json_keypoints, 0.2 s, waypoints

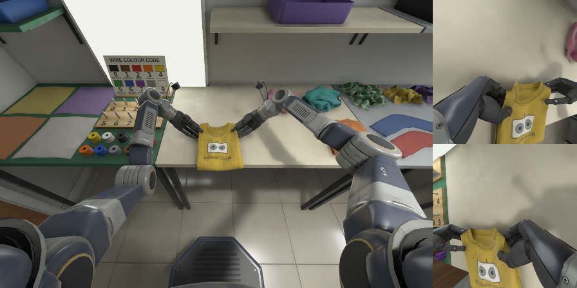R 589 -75 808, -45 82 -35, 62 0 -79, 13, tips 15 33 124, 21 61 125, 4 61 125, -12 61 121, -27 63 110. L 585 70 807, -45 -82 -35, -61 0 79, 13, tips 15 -33 124, 21 -61 125, 4 -60 125, -12 -61 122, -27 -63 109. Base. Head 0 52. Camera 110 0 1324, 61 0 -79, 0 -100 0
{"right": {"points": [642.7, -173.9, 850.6, 579.0, -75.2, 821.2, 599.1, -75.3, 795.3], "thumb": [15.1, 32.9, 124.1], "index": [20.8, 60.6, 125.4], "middle": [4.0, 60.8, 125.3], "ring": [-12.3, 60.7, 121.2], "little": [-27.4, 63.4, 109.5]}, "left": {"points": [639.2, 168.2, 849.3, 574.6, 70.1, 819.9, 594.6, 70.1, 794.2], "thumb": [15.1, -32.8, 124.2], "index": [21.1, -60.7, 125.4], "middle": [3.8, -60.2, 125.2], "ring": [-12.5, -60.9, 121.7], "little": [-27.3, -62.9, 109.2]}, "base": [0.0, 0.0, 0.000], "head": [0.002, 0.909]}

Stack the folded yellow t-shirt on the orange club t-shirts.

{"right": {"points": [642.4, -173.9, 851.0, 576.6, -75.2, 824.0, 601.4, -75.4, 792.7], "thumb": [15.0, 28.3, 124.1], "index": [20.8, 65.3, 125.4], "middle": [4.0, 65.2, 125.2], "ring": [-12.4, 65.9, 121.2], "little": [-27.5, 67.9, 109.5]}, "left": {"points": [639.5, 169.0, 850.4, 572.4, 71.0, 824.1, 597.1, 70.8, 792.5], "thumb": [15.0, -28.3, 124.3], "index": [21.1, -65.1, 125.3], "middle": [3.8, -65.4, 125.2], "ring": [-12.5, -65.8, 121.7], "little": [-27.4, -68.1, 109.2]}, "base": [0.2, 0.0, 0.000]}
